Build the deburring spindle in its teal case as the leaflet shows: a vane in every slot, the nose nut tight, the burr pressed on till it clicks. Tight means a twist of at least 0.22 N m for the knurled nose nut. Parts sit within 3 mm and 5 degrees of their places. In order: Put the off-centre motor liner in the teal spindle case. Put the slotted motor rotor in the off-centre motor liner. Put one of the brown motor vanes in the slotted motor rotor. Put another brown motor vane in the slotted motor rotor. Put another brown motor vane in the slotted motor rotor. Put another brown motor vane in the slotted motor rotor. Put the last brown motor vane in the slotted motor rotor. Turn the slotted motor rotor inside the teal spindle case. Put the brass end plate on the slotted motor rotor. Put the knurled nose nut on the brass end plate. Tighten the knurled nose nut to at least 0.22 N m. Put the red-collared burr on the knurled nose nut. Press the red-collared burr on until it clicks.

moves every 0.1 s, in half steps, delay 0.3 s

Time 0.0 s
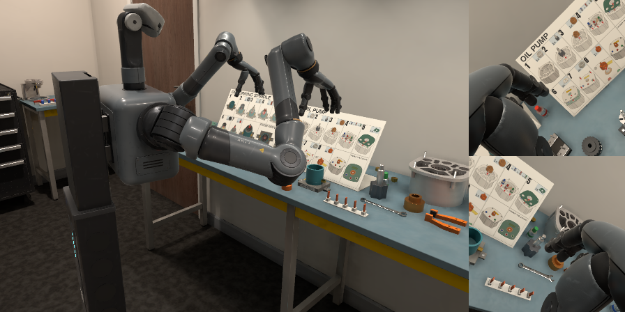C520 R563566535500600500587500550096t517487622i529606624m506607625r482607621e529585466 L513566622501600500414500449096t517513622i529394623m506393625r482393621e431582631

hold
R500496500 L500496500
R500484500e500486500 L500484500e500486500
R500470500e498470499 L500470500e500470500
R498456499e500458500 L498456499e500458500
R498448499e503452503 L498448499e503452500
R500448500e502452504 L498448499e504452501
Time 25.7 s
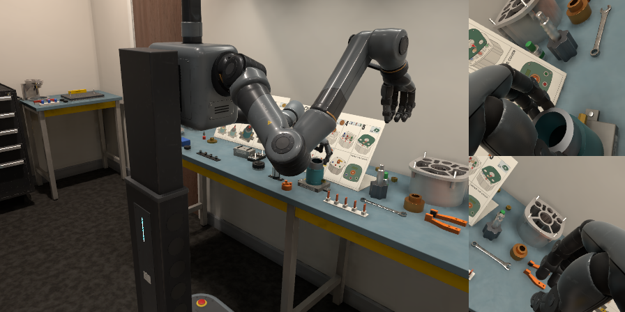C520 R605560493500600500574500567015t517531624i525562625m506562625r486563621e528571449 L581628593500600500400500504050t517489623i526422625m506423624r486457556e473584628

hold
L498496504
L498492504
hold
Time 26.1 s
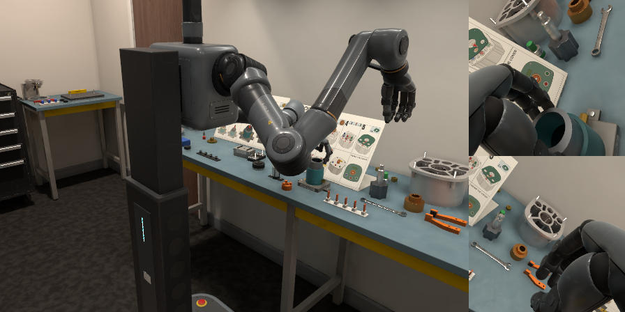C520 R605560494500600500574500567015t517531624i525562625m506562625r486563621e528571449 L581628593500600500400500504050t516488623i526422625m506422624r486457556e473584628

hold
hold
L498494501500506500500
L498496501500520500500t504466492
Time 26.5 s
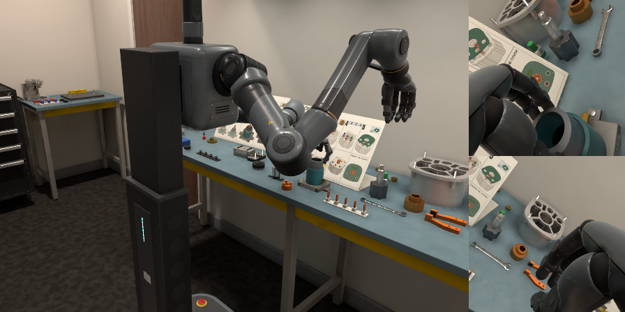C520 R606560494500600500574500567015t517531624i525562625m506562625r486563621e528571449 L581627593500600500400500504050t516488623i526422625m506422625r486457556e472584628

L498496501500530500500
L497496503501532502500
L498498501501526502500
L498504501
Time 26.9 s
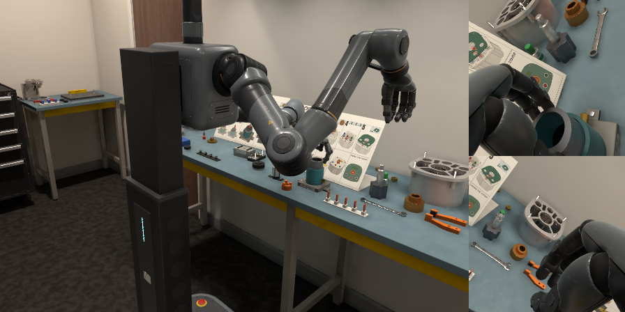C520 R605560494500600500574500567015t517531624i525562625m506562625r486563621e528571449 L581627593500600500401500510050t516488623i526422625m506422625r486457556e472583629

L497506503
L497508503
L497512503
L497516503
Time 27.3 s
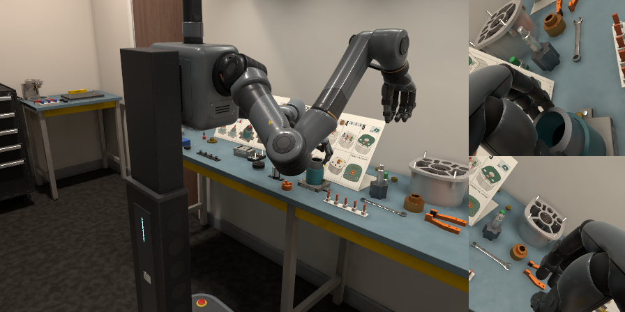C520 R606560494500600500574500567015t517531624i525562625m506562625r486563621e528571449 L581627593500600500404499527050t517488623i526421625m506422625r486457556e473580632

L497512503
L497510503
L497510503
L497508503
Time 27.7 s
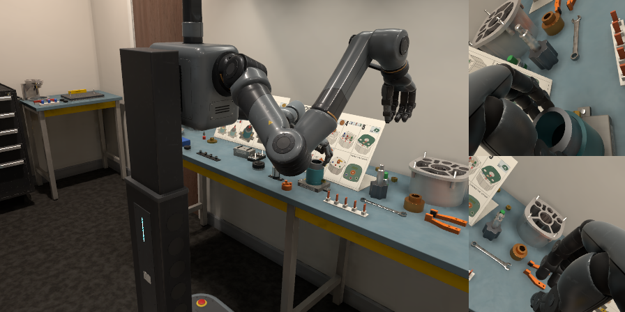C520 R605560494500600500574500567015t517531624i525562625m506562625r486563621e528571449 L581630593500600500404500527050t517488623i526421625m506422625r486457556e473581631

hold
hold
L498498501500500500500
hold
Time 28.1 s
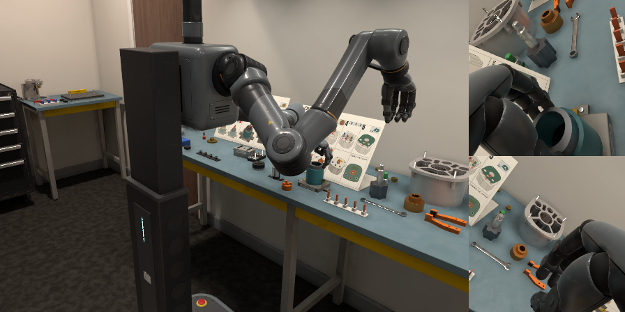C520 R605560493500600500574500567015t517531624i525562625m506562625r486563621e528571449 L581632593500600500404500527050t517488623i526421625m506422625r486457556e473581631

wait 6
L498502501t501474495i499514498m500513496
L498504501t500491499i500505499m500505499
Lt500501500i500499500m500499500
Lt500501500i500499500m500499500
L498502501500498503500t500501500i500498500m500498500
Lt500502500i500497500m500497501
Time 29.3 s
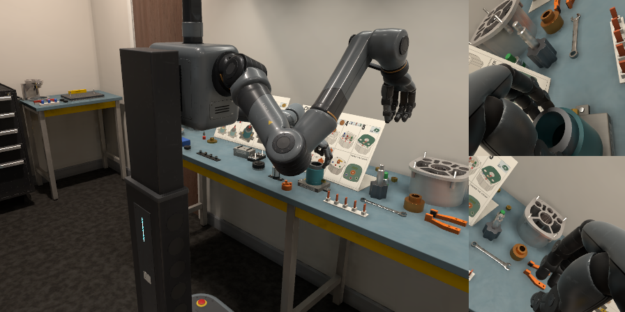C520 R605560494500600500574500567015t517531624i525562625m506562625r486563621e528571449 L581632593500600500404500527051t517489623i526421625m506422624r486457556e473582631

Lt500505500i501494500m500493501r500501502
Lt500507500i501491500m500487501r500501505
Lt500505500i501494500m500486500r500501505
Lt500502500m500489500r500501505
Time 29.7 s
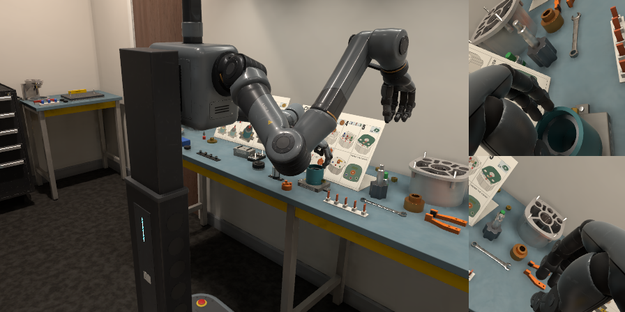C520 R605560494500600500574500567015t517531624i525562625m506562625r486563621e528571449 L581632593500600500404500527054t517491623i527419625m506421624r486457556e473582631

L499498498t500495500i500504500m500503500r500502506
L499484498t500489500i499509500m500512500
L497466503t500487500i499512500
L483440511499502496500t500488500i499512500m500512500r500500501
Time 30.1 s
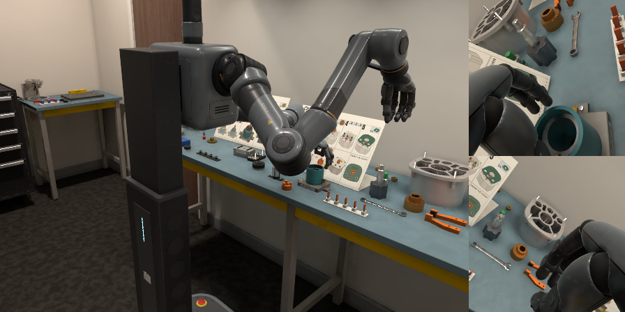C520 R605560494500600500574500567015t517531624i525562625m506562625r486563621e528571449 L581632593499600500404499526071t517497623i527411625m506407624r487458562e473582630

L464426522498502494500t500490500i499512500m500512500
L434436536498502494500t500491500i500505500m500512500
L408456549497502493500t500497500i500505500m500505500
L390478561497504490500t500498500m500504500
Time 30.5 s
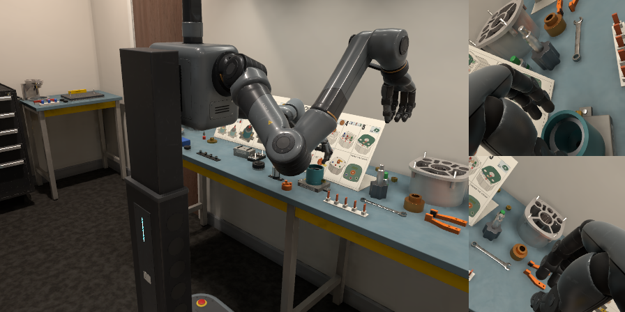C520 R605560494500600500574500567015t517531624i525562625m506562625r486563621e528571449 L579625594501600500404501527046t517484623i526423625m506420625r487460566e471580633

L384496563495504491500t500501500i500501500m500501500
L392514557498502494500t501493499i500504499m500505499r500500499
L410530547499502496500t500499500i500501500m500501500r500500501
L446538528499502498500t500495499i500503499m500503499r500499500
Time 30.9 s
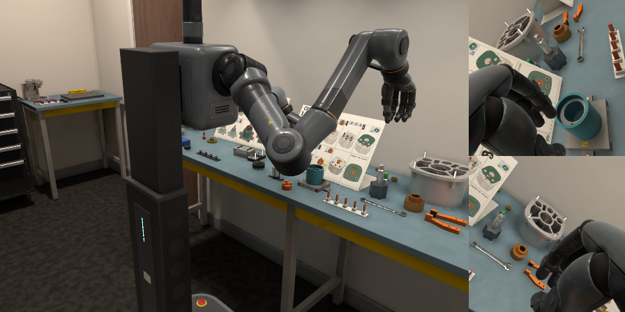C520 R605560494500600500574500567015t517531624i525562625m506562625r486563621e528571449 L562615604508600498404508529030t517477624i526431625m506430625r487460566e452582644

L479538512t499501500i500499500m500498500r500500501
L497524503
Li500498501
hold
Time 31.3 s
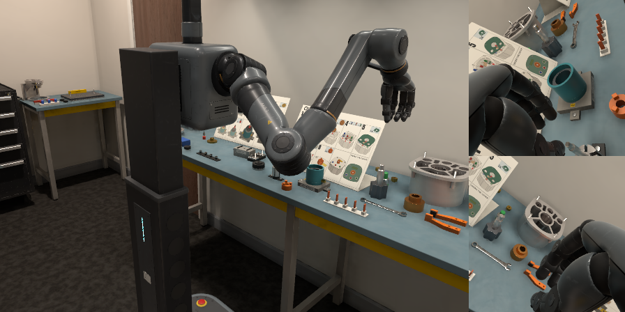C520 R605560494500600500574500567015t517531624i525562625m506562625r486563621e528571449 L543620613512599497405512530024t517474623i525433624m506433624r487460567e429581648

hold
hold
hold
hold
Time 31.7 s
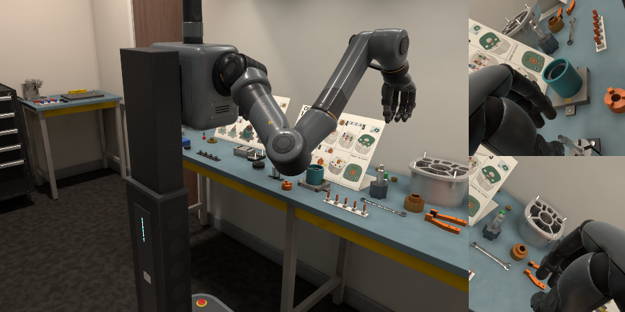C520 R605560494500600500574500567015t517531624i525562625m506562625r486563621e528571449 L543623614511599496405512530026t517474623i525432625m506432624r487460567e428581647

L501502502
hold
L500500500
hold
hold
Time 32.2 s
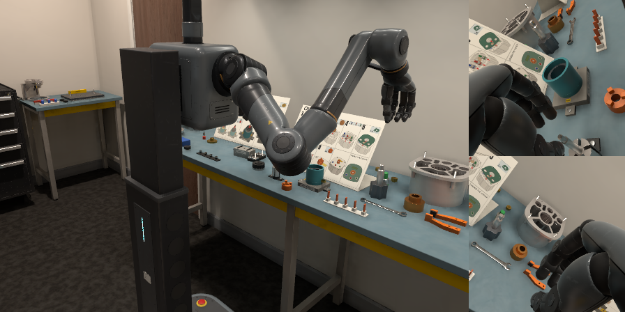C520 R605560494500600500574500567015t517531624i525562625m506562625r486563621e528571449 L543623614511599496405512530026t517474623i525432625m506432624r487460567e428581647

L502510499
L504524499
L504542499499500498500
L503552497
L502548499
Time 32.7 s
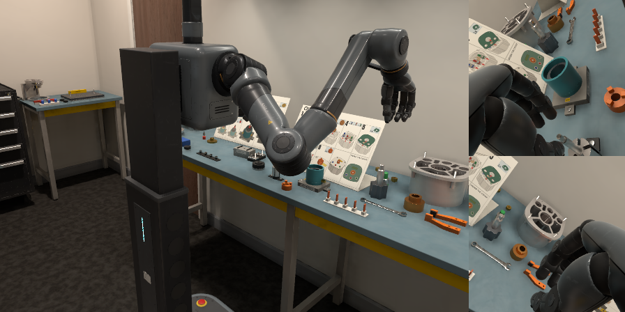C520 R605560494500600500574500567015t517531624i525562625m506562625r486563621e528571449 L543624614511599496405512530026t517474623i525432625m506432624r487460567e429582647

L500534500
L500516500
hold
hold
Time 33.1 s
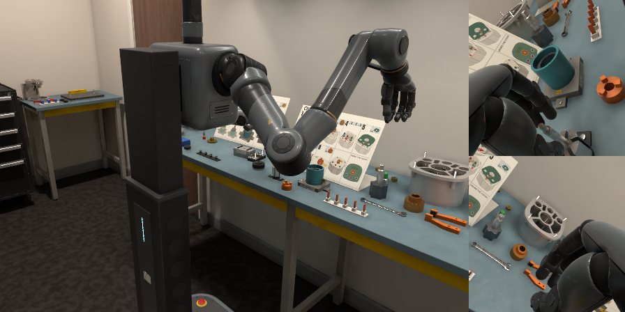C520 R605560494500600500574500567015t517531624i525562625m506562625r486563621e528571449 L544634614512599496405512530026t517474623i525432625m506432624r487460567e429585644

Lt500498501i500504500m500502501
Lt500496501i499506500m500504501
Lt500495500i499506500m500505500
Lt500494500i499506500m500506500
Lt500495500i499506500m500506500
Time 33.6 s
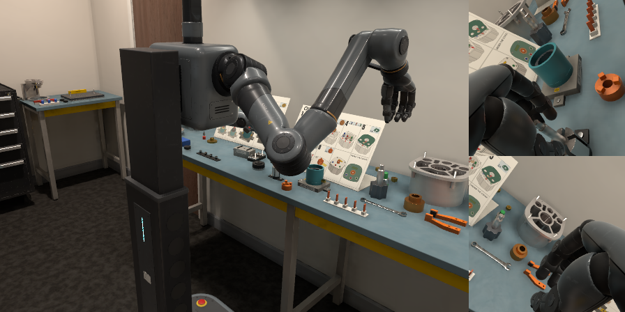C520 R605560494500600500574500567015t517531624i525562625m506562625r486563621e528571449 L544635613512599496405512530024t517474624i525434625m506432625r487460567e428585644

Lt500495500i499506500m500506500
Lt500495500i499507500m500506500
Lt500500499i499507499m500506499
Lm500506499
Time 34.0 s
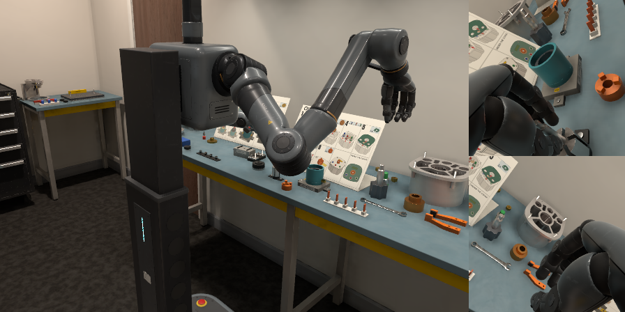C520 R605560494500600500574500567015t517531624i525562625m506562625r486563621e528571449 L544635613512599496405513530011t517468624i525441625m506440625r487460567e428585644

Lt501495499i500503499m500501499r500500499
Lt501488498i500504499m500502499r500500498
Lt501487497i500504498m500501498r500500497
L500498500t501492498m500501499r500500497
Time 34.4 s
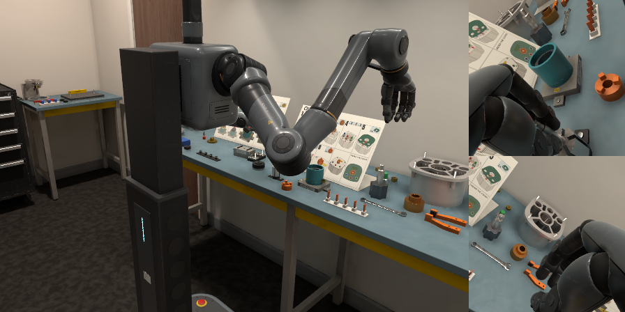C520 R605560494500600500574500567015t517531624i525562625m506562625r486563621e528571449 L544635613512599496405513530004t516468623i524447625m506447624r487460567e428585644

L500486500t502493498i500506498m500502499r500500497
L500470500t502491497r500500497
L500462500t502490497i499507498m500503499r500500497
L500464500t501489496i499507497m500504498r500500497
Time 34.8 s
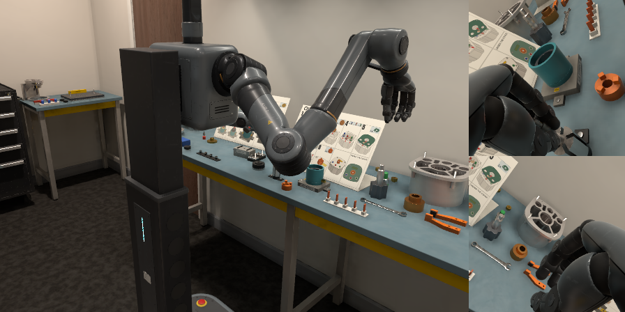C520 R605560494500600500574500567015t517531624i525562625m506562625r486563621e528571449 L544635613512599496405512530001t516463623i524446625m506446624r487460564e428585644

L500476500i499508497r500500497
Lt501488496m500505497
Lt502488496i499508497m500505498r500499498
hold
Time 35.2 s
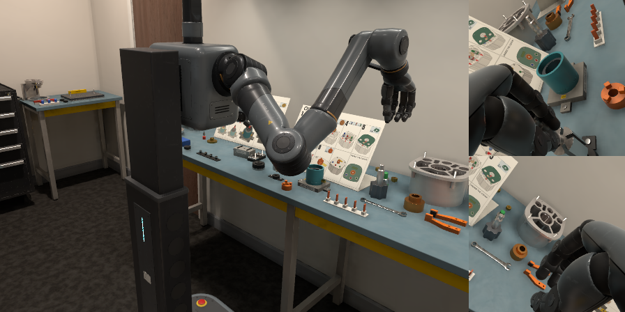C520 R605560494500600500574500567015t517531624i525562625m506562625r486563621e528571449 L544628613512599496405513530000t516462623i524446625m506446624r487460560e429584645

L499496498
L499484498r500499499
L502468499
L509444495
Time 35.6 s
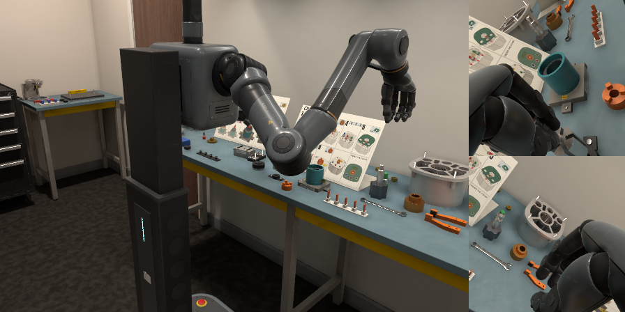C520 R605560494500600500574500567015t517531624i525562625m506562625r486563621e528571449 L544628614512599496405512530000t516462623i524447625m506446624r487459558e429583646

L516424492
L532420482498500501500
L549428471
L567446461497500500500
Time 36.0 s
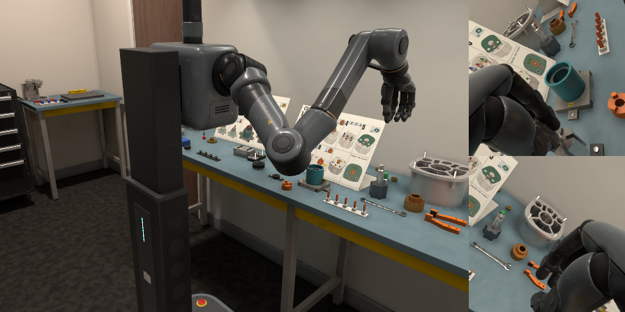C520 R605560494500600500574500567015t517531624i525562625m506562625r486563621e528571449 L545619613512599496405513530000t516462623i524447625m506446624r487458557e430582647

L582466452
L594484444
L600498442499498498500
L586516448
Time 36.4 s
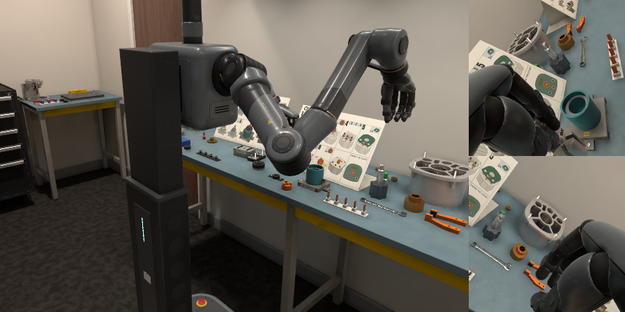C520 R605560494500600500574500567015t517531624i525562625m506562625r486563621e528571449 L557606606512599494405513530000t516462623i524447625m506446624r487458557e443579648

L567530459
L538534477
L512530493e505504491
L498520501
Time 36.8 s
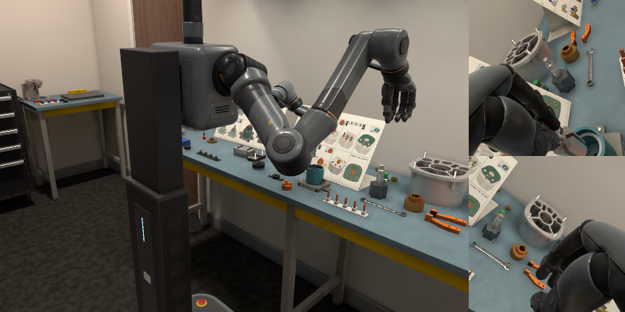C520 R606560494500600500574500567015t517531624i525562625m506562625r486563621e528571449 L577607595511599493405513529000t516462623i524447625m506446624r487458557e465579640

hold
hold
hold
L500512500
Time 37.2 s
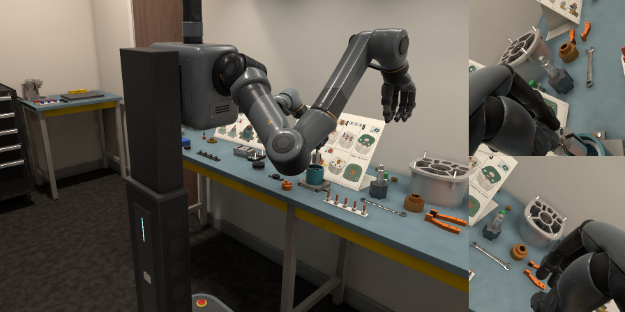C520 R605560494500600500574500567015t517531624i525562625m506562625r486563621e528571449 L580613593512599493405513529000t516462623i524447625m506446624r487458557e469580637

L500524500
L500530500502498499500
L500528500
L499518498
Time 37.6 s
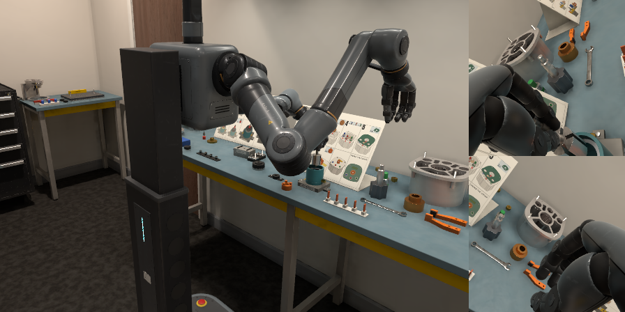C520 R605560494500600500574500567015t517531624i525562625m506562625r486563621e528571449 L580615593512599494405513529000t516462623i524447625m506446624r487458557e468580636

hold
hold
hold
L498498501
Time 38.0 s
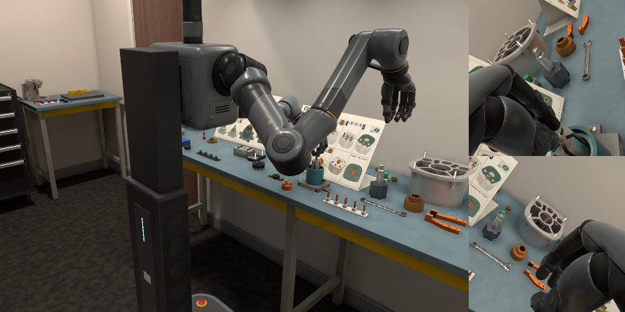C520 R605560494500600500574500567015t517531624i525562625m506562625r486563621e528571449 L580620593513599494405514528000t516462623i524447625m506446624r487458557e467582635

L500502500
L500506500
L500508500
L500508500
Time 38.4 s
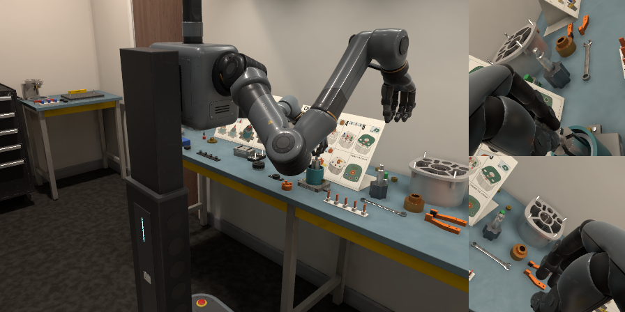C520 R605560494500600500574500567015t517531624i525562625m506562625r486563621e528571449 L580620593513599494405514528000t516462623i524447625m506446624r487458557e467582635

L497508500
L497508500
L498510501
L498510501
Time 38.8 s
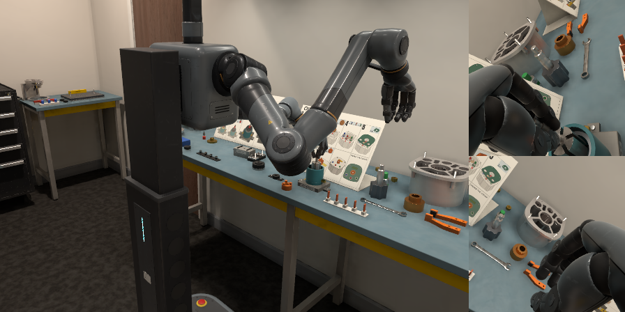C520 R605560494500600500574500567015t517531624i525562625m506562625r486563621e528571449 L580622593513599494405514528000t516462623i524447625m506446624r487458557e467583634

L498510501
L497510500
L499510498
L499508498
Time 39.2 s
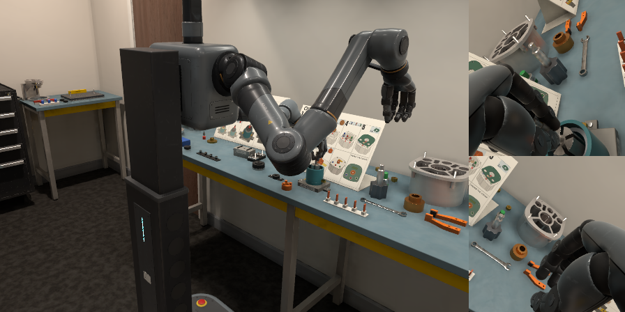C520 R605560494500600500574500567015t517531624i525562625m506562625r486563621e528571449 L580625593513599494405514528000t516462623i524447625m506446624r487458557e467583634

L500508500
L498508501
L500506500
L500504500
